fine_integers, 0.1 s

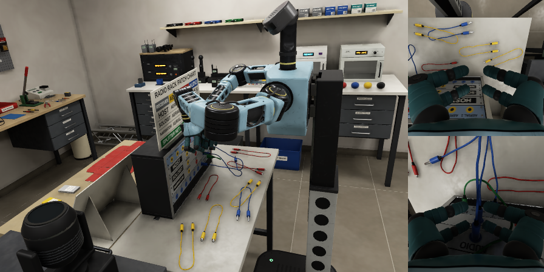R 433 -81 946, 3 -17 -98, -7 98 -18, 21, tips 19 -19 109, 19 18 109, -19 18 109, -19 -18 109. L 333 276 1107, -20 0 -98, -1 100 0, 20, tips 19 18 109, 19 -18 109, -19 -18 109, -19 18 109. Base. Camera -99 1231 1607, 37 -85 -38, -93 -36 -8
43281,-8069,94623,-1139,30988,-2729,2081,1860,-1855,10938,1857,1846,10903,-1857,1846,10911,-1857,-1845,10903,33286,27634,110651,131,-29418,13,1964,1858,1787,10921,1857,-1797,10910,-1857,-1794,10911,-1857,1792,10908,0,0,0

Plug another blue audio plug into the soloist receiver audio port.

43357,-8071,94615,-1143,30990,-2727,2138,1860,-1896,10878,1857,1858,10845,-1857,1986,10943,-1857,-2157,10950,33331,27642,110634,130,-29414,15,2007,1858,1841,10903,1857,-1870,10905,-1857,-1868,10907,-1857,1869,10906,0,0,0
